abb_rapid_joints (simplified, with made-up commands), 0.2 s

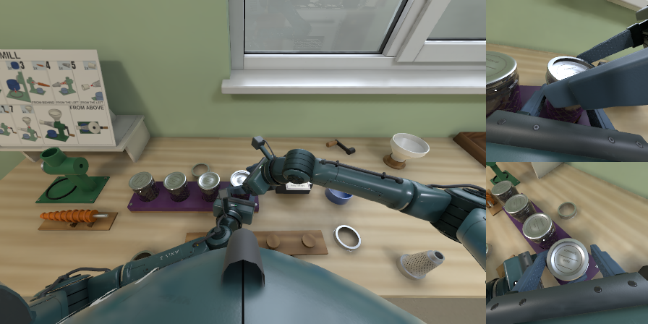R joints 53 37 -75 112 47 -50 -162, 455 2 115, 38 59 -71, 84 -54 0, 84. L joints 18 22 -69 105 -44 -57 -104, 458 3 61, 93 -23 -29, -24 -97 -1, 65. Torso joints 396. Base. Head 0 47. Camera 109 0 563, 68 0 -73, 0 -100 0
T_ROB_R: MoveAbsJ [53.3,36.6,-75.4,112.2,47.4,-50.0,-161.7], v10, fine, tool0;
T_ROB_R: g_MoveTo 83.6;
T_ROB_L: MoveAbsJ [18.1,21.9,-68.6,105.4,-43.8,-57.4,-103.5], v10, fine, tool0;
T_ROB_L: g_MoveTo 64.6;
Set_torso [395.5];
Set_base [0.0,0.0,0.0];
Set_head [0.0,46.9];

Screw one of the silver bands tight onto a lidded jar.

T_ROB_R: MoveAbsJ [58.7,32.5,-77.1,109.3,53.3,-60.1,-161.8], v150, fine, tool0;
T_ROB_L: MoveAbsJ [18.1,21.9,-68.7,105.4,-44.0,-57.4,-103.5], v10, fine, tool0;
T_ROB_L: g_MoveTo 54.9;
Set_base [0.1,0.0,0.0];
Set_head [0.1,46.9];
